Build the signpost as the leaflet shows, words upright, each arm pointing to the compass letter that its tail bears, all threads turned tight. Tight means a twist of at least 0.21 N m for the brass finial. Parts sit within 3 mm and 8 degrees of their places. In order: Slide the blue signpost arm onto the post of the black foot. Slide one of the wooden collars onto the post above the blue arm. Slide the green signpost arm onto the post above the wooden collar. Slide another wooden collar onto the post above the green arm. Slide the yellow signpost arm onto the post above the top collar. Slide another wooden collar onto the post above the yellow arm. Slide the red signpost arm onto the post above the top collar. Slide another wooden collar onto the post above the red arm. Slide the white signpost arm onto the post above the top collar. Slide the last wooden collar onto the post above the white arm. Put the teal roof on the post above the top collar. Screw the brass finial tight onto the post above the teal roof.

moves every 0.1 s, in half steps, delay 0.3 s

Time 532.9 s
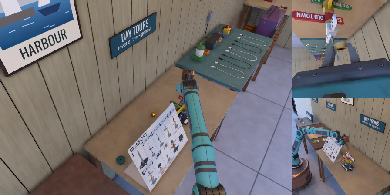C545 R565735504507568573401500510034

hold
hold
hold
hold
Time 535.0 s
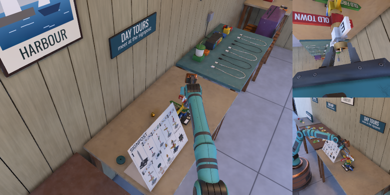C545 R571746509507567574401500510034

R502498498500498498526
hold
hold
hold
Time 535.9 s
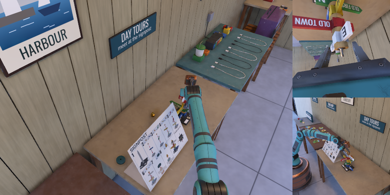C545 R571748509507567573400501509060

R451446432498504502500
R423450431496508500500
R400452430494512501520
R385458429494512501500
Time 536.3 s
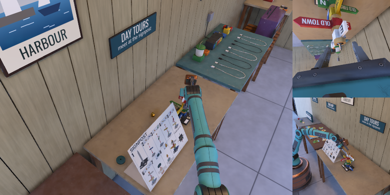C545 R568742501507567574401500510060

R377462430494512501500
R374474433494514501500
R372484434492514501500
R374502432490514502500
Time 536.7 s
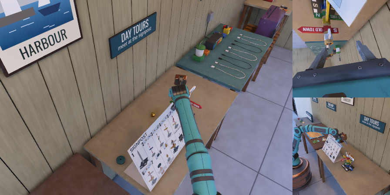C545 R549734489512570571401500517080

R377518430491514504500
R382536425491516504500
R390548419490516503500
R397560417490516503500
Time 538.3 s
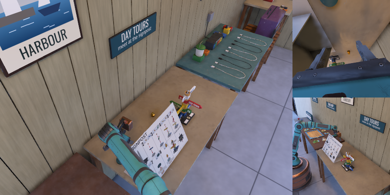C545 R474774430529584545416500554080

R490578461497504502500
R500562483
R504546495498500501500
R506522501
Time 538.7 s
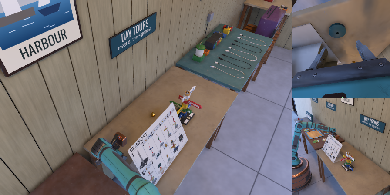C545 R467791417529587541419500558080

R503506500
hold
hold
hold
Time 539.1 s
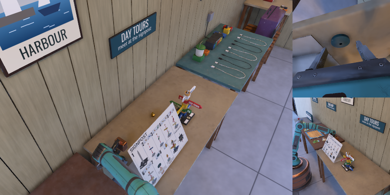C545 R467799416529587540419500559080

R503514500
R507526503
R508526504
R504512502
hold
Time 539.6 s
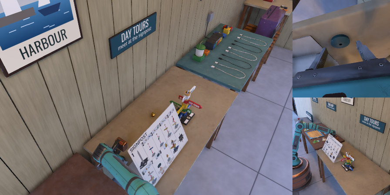C545 R468800416529587540419500559080

hold
R500498497500500500460
R500498497498500501460
R500498497500500500460
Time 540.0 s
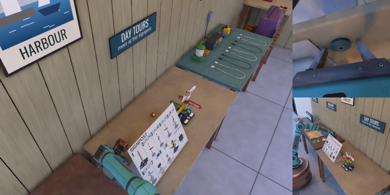C545 R468803417529587540419500559080

R502496499500500500460
R500496500500500500490
R500496500500500500490
R500498497500500500490
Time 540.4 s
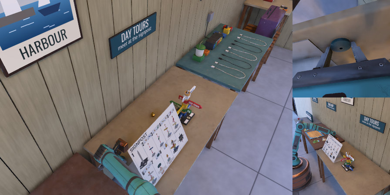C545 R468804417529587539419500559054

hold
hold
hold
hold
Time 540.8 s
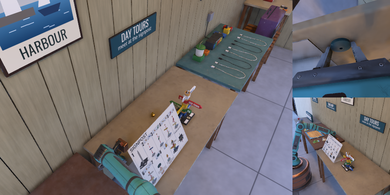C545 R468804417529587539419500559054

R499472498
R498446497500498500500
R485418486500494500500
R474406474502490499500
R467400457503482500500
R469400444502474499500
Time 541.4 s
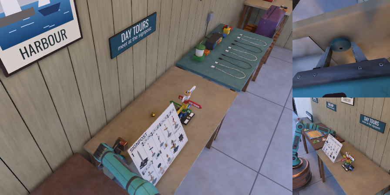C545 R468800417528588539419500558054

R481400429502466499500
R489402416500460500500
R502404410501456502500
R509406407501452502500
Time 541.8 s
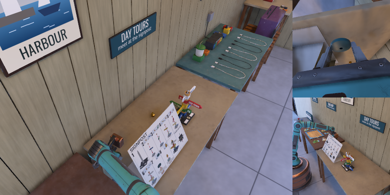C545 R463782410524587543413500550054

R515408406500452500500
R520410406498452500500
R521412405498452500500
R522412406498452500500
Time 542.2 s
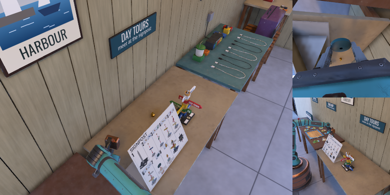C545 R462765395512587548403500524054

R523412404498452500500
R525414406498454500500
R526416407500454502500
R524420411500456502500
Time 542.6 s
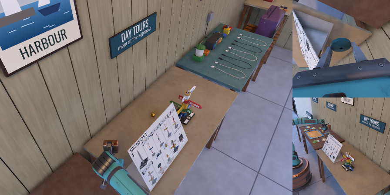C545 R466749377497587549400500493054

R521430423500462500500
R518440436498468499500
R513456453498476499500
R509470466500484500500
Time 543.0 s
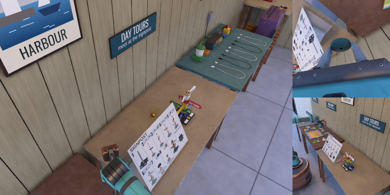C545 R470733360482587546407500464054

R506484481500492500500
R503492490
hold
hold
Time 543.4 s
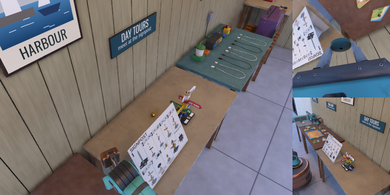C545 R473725351475587542414500449054

hold
R503498499
R504498500
hold
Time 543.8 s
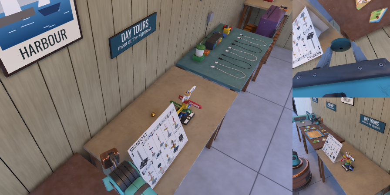C545 R473724350475587541415500448054

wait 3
B500498500
B501493500
B502486500
B503480500
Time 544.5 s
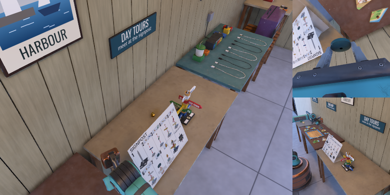C545 R473724350475587541415500448054

B504475500
B505470500
B506464500
B506459499
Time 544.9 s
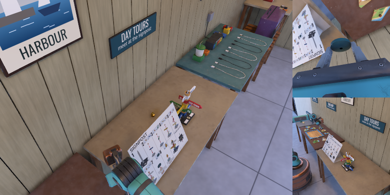C545 R476724354475587542415500448054

B507455499
B508451500
B508446500
B508442499
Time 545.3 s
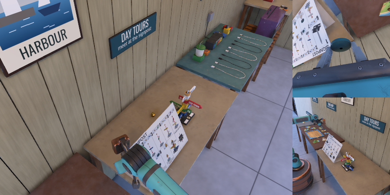C545 R483724368475587542415500448054

B509439499
B510436500
B511433500
B511431499
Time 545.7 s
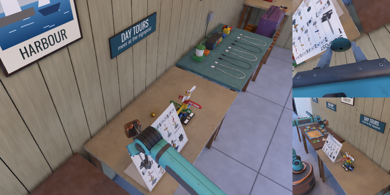C545 R494724388475587542415500448054

B511429499
B511428500
B511427500
B511426499
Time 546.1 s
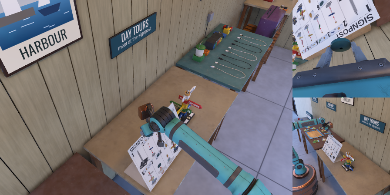C545 R508724414475587542415500448054

B511426499
B512427499
B512428500
B511429500
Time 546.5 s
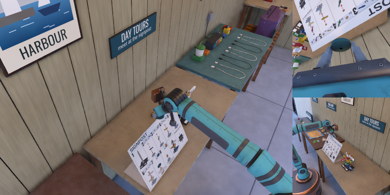C545 R523724443475587542415500448054

B510430499
B510432499
B510435500
B510438500
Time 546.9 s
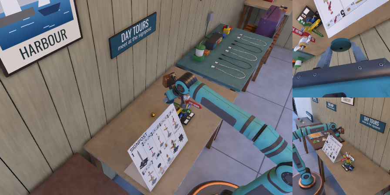C545 R538724471475588542414500448054

B509441499
R501498498 B509445499
B508449500
B507454500
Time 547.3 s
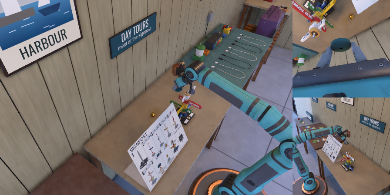C545 R552724496475587542414500448054

B506458500
B506463499
B505468499
B504474500
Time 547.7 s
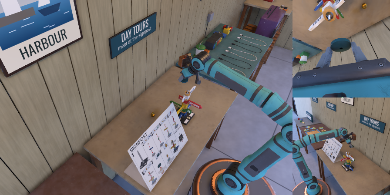C545 R563724517475588542414500448054

B503479500
B502484500
B501490500
hold
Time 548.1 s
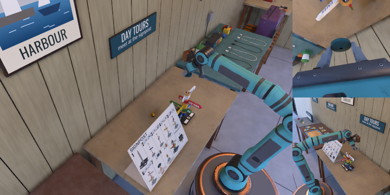C545 R570724529475588542414500449054

hold
hold
hold
hold
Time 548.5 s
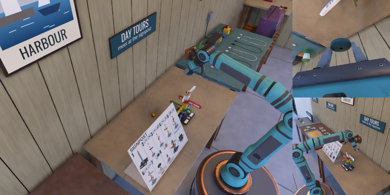C545 R572724534475588542414500449054

R503502479500492500500
R507510457500484500500
R508518430500472500500
R510524413499464502500
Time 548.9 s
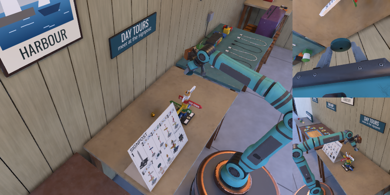C545 R572724533475587542414500448054

R507530409499460502500
R504532417499464502500
R495536435500468500500
R489538453499476499500
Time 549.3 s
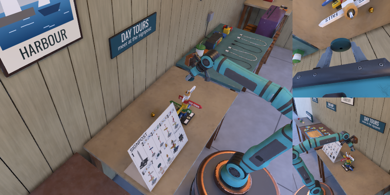C545 R573728520468587536425500434054

R485534473499484498500
R486528488498490501500
R490516497
hold
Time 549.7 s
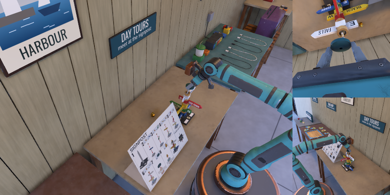C545 R572735509462588530439501421054

hold
hold
R502500499
R502504499500500497500
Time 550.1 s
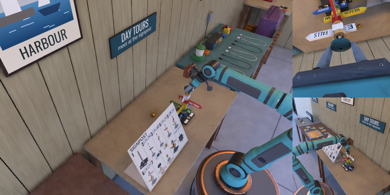C545 R570738508461587528442500419054

R502508499
R502512499
R502512499
R503510498
R502510499
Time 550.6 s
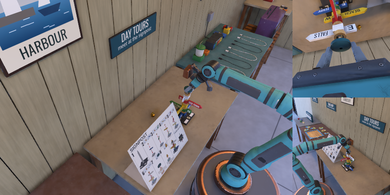C545 R570739508462588528442500419054

R502510499
R502512499
R502512499
R502512499
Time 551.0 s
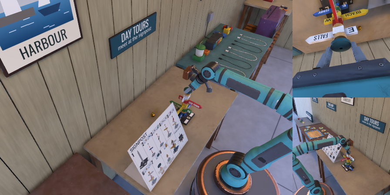C545 R570742508462588528442501419054

R502510499
R502508499
hold
hold
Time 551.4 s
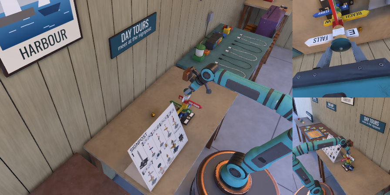C545 R570744508462588528442501419054

hold
R502498499500500500521
hold
hold
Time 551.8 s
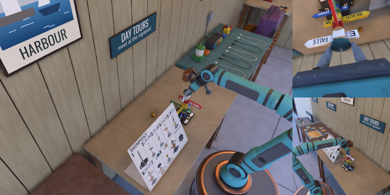C545 R570746508462588528442500419054

hold
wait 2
R511476492
R517458486
R508448484499494498500
